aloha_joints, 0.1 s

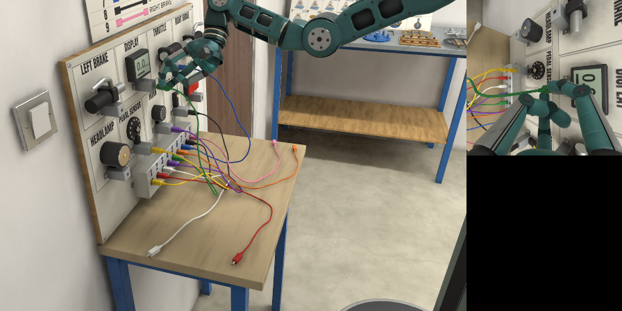R joints 7 53 55 42 -106 10, 730 74 1146, 66 45 -60, 75 -46 48, 22, tips 0 29 104, 13 8 151, -11 6 150. Torso joints 816. Base. Camera 292 970 1511, 25 -83 -50, -96 -29 0
[0.114, 0.921, 0.956, 0.728, -1.849, 0.170, 0.15, 0.000, 0.029, 0.104, 0.013, 0.008, 0.151, -0.011, 0.006, 0.150, 0.816, 0.000, 0.000, 0.000]

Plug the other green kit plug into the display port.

[0.110, 0.965, 0.859, 0.718, -1.807, 0.137, 0.05, 0.000, 0.029, 0.104, 0.000, 0.000, 0.143, 0.001, -0.001, 0.143, 0.816, 0.000, 0.000, 0.000]
